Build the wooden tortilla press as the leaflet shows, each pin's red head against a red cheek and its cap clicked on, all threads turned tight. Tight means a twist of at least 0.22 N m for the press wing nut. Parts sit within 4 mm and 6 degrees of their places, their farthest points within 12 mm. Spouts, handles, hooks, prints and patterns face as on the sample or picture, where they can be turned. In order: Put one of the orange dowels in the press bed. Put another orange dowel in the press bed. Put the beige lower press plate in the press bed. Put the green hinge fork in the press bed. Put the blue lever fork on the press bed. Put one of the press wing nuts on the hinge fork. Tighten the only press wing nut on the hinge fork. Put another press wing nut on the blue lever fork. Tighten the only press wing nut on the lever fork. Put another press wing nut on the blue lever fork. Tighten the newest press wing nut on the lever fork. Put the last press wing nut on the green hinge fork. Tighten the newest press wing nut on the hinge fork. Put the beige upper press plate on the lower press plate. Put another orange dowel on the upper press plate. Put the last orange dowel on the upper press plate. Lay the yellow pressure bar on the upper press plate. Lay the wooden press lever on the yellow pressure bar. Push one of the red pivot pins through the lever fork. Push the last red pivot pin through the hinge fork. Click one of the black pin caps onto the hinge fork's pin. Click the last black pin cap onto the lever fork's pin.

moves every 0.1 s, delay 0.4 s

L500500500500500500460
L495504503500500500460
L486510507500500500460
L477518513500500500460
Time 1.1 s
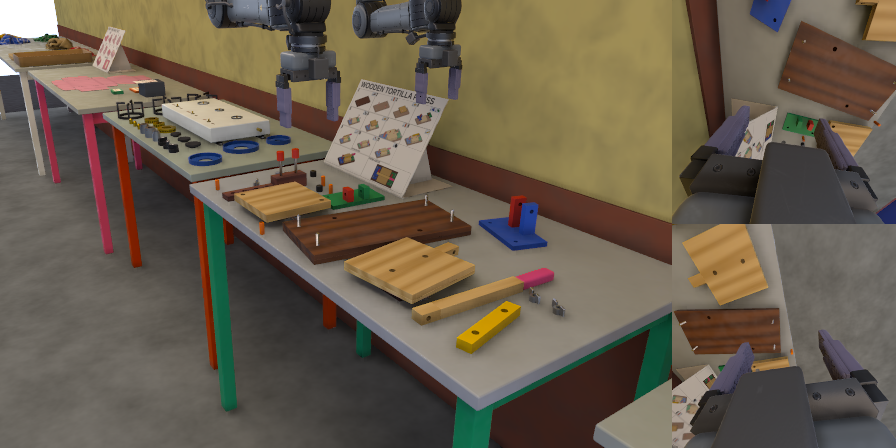C522 R487566539500600500417500445094e440515616 L562572627500600500417500445094e524530708

L470523516500500500460
L466527519500500500473
L464528520
L463528520
L464528520
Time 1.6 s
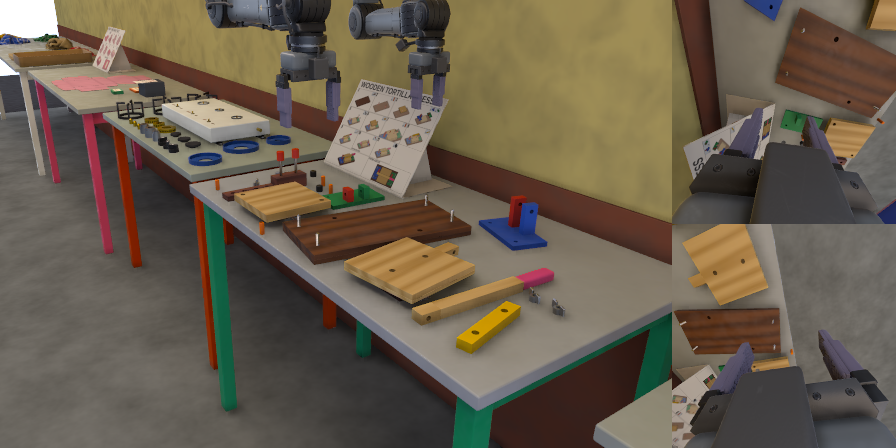C522 R487566539500600500417500445094e440515616 L554578631500600500417500445054e521531713

L464528520
L463528520
L464528520
L464528520
L464528519
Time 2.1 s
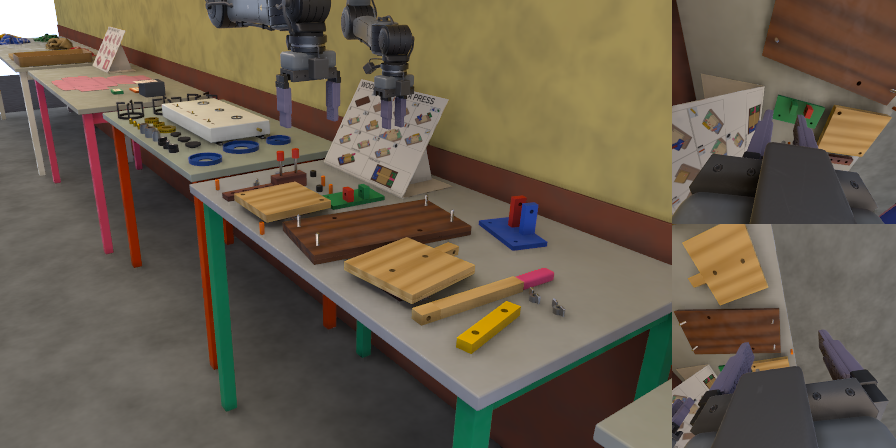C522 R487566539500600500417500445094e440515616 L534593642500600500417500445032e515533729

L463528519
L464528520
L464528520
L468529517
L474532514
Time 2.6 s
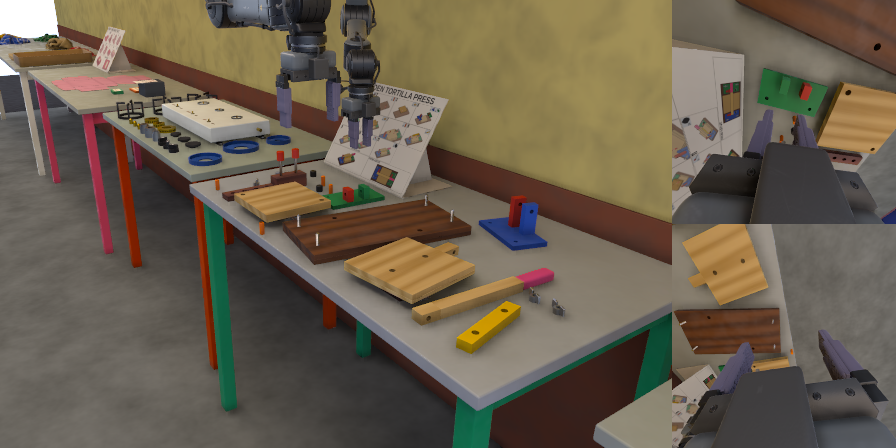C522 R487566539500600500417500445094e440515616 L513609653500600500417500445032e514532740

L483531509
L492526504
L498516500
L500506500
hold
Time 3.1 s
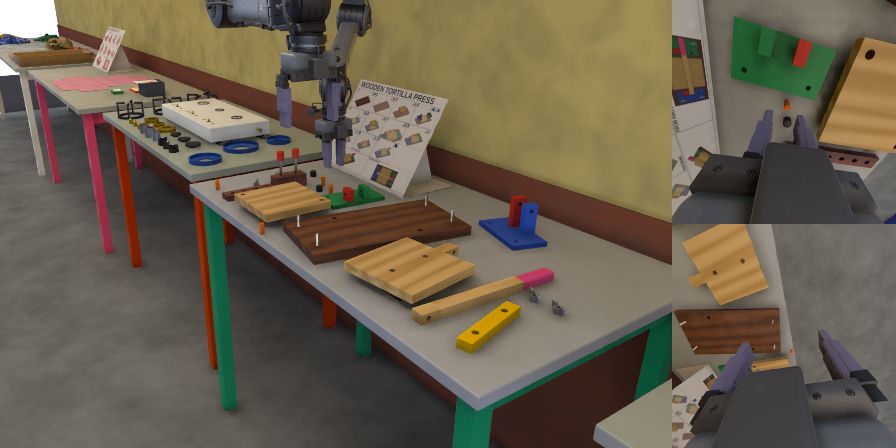C522 R487566539500600500417500445094e440515616 L496626662500600500417500445032e512531742

hold
L500501500
L500510499
L500519499501500500500
L500521499
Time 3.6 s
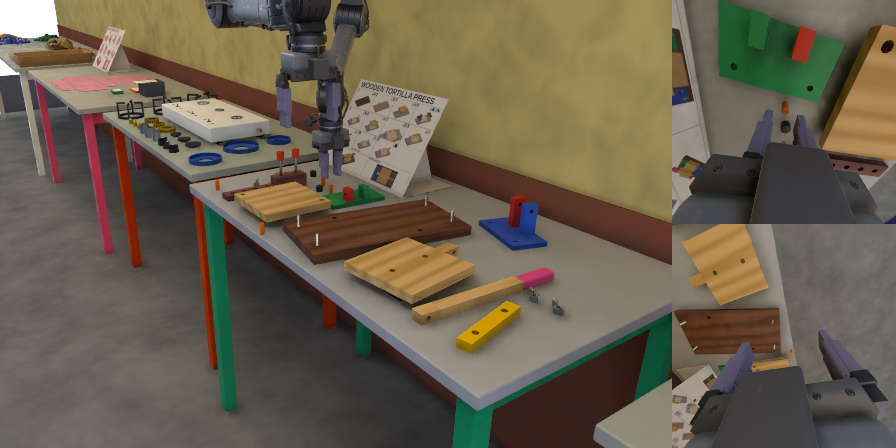C522 R487566539500600500417500445094e440515616 L495632663500600500417500445032e510532740

L500518499
L500511500
hold
hold
L500500500500500500469
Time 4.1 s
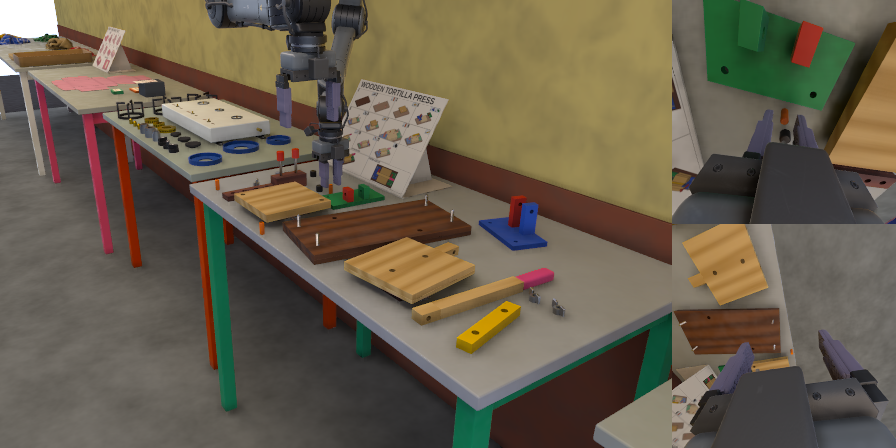C522 R487566539500600500417500445094e439515616 L495640663500600501417501445032e508532735

hold
hold
hold
hold
hold
hold
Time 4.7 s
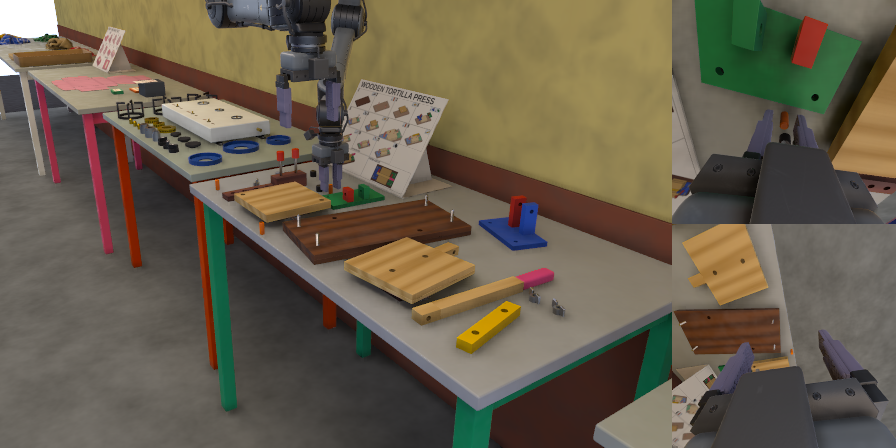C522 R487566539500600500417500445094e440515616 L495642663500600501417500445031e508532733

hold
L501488500
L500474500
L500462501
L499454501500500500500
L500451500
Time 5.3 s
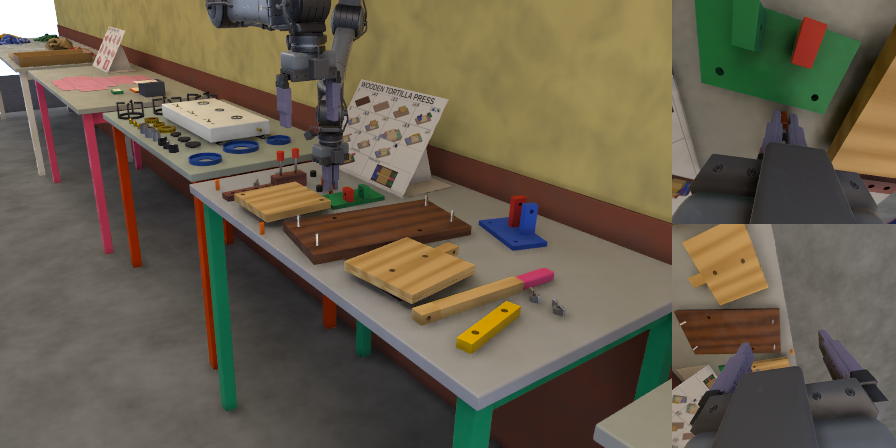C522 R487566539500600500417500445094e440515616 L495641662500600501417500445011e508532733

L499453500
L499463500500500500500
L499474501
L500486501
hold
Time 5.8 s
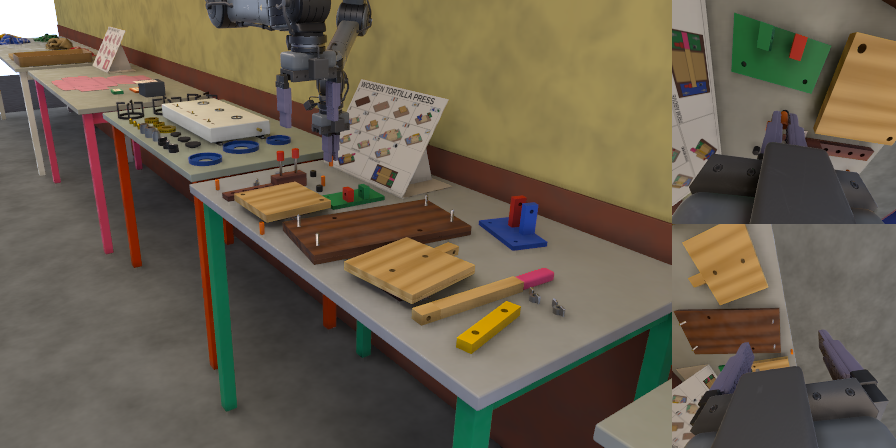C522 R487566539500600500417500445094e440515616 L495618662500600500417500445011e512531744

hold
hold
B501500499
B507498495
L500500499 B518493486
B531488476
